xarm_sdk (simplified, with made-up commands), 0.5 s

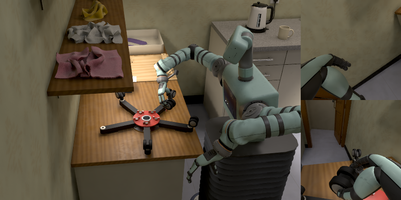R 368 -201 178, -43 32 -85, 64 76 -4, 38, tips 13 14 104, 20 64 105, 5 64 105. L 360 469 311, 0 0 -100, -98 -18 0, 81, tips 13 10 103, 18 -89 104, 3 -90 105. Base. Camera 624 1242 1123, -9 -84 -54, -99 11 0
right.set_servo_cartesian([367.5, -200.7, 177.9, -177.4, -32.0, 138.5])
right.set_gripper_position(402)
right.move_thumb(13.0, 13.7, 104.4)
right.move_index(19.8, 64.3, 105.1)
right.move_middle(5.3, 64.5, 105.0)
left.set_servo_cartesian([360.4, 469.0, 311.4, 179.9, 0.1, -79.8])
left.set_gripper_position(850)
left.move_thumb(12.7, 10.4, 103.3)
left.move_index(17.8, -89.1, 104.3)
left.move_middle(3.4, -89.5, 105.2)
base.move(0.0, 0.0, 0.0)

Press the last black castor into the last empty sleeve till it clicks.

right.set_servo_cartesian([483.6, -203.6, 169.2, -178.5, -32.3, 99.5])
right.set_gripper_position(246)
right.move_thumb(15.6, 40.6, 97.2)
right.move_index(18.7, 50.7, 102.1)
right.move_middle(4.4, 51.0, 101.0)
left.set_servo_cartesian([360.5, 468.9, 311.4, 179.8, 0.1, -79.8])
left.move_thumb(12.7, 10.3, 103.3)
left.move_index(17.8, -89.0, 104.3)
left.move_middle(3.4, -89.5, 105.3)
base.move(0.0, 0.2, 0.0)
